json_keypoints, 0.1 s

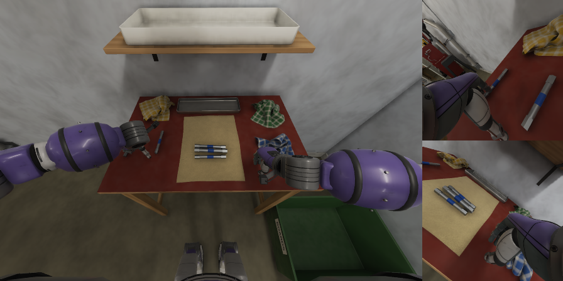R 333 -185 63, 0 1 -100, 99 10 0, 24, tips 15 27 125, 21 66 125, 4 66 125, -13 66 121. L 419 317 38, 0 0 -100, -43 -90 0, 64, tips 15 7 124, 17 -100 126, 6 -43 76, -10 -41 65. Base. Head 0 54. Camera 98 0 567, 58 0 -81, 0 -100 0
{"right": {"points": [332.8, -185.9, 183.1, 311.3, -187.6, 63.0, 355.2, -183.1, 63.2], "thumb": [15.0, 27.0, 124.7], "index": [20.9, 65.9, 125.2], "middle": [3.8, 66.4, 125.4], "ring": [-12.7, 66.4, 121.4]}, "left": {"points": [419.0, 316.8, 158.3, 401.2, 279.3, 38.2, 437.6, 354.7, 38.5], "thumb": [15.4, 7.2, 124.3], "index": [17.4, -100.3, 125.7], "middle": [6.1, -42.8, 76.4], "ring": [-10.0, -40.5, 65.4]}, "base": [0.0, 0.0, 0.000], "head": [-0.001, 0.949]}

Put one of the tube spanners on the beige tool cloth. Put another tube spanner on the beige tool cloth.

{"right": {"points": [332.8, -185.9, 183.1, 311.2, -187.6, 63.0, 355.2, -183.1, 63.2], "thumb": [14.3, 26.6, 124.9], "index": [20.9, 66.0, 125.2], "middle": [3.8, 66.5, 125.5], "ring": [-12.7, 66.4, 121.3]}, "left": {"points": [419.0, 316.7, 158.2, 399.8, 276.4, 38.1, 439.0, 357.6, 38.4], "thumb": [14.6, 12.5, 122.4], "index": [15.4, -105.3, 123.6], "middle": [6.1, -43.5, 75.2], "ring": [-10.0, -40.6, 65.7]}, "base": [-0.3, 0.0, 0.000], "head": [-0.002, 0.947]}
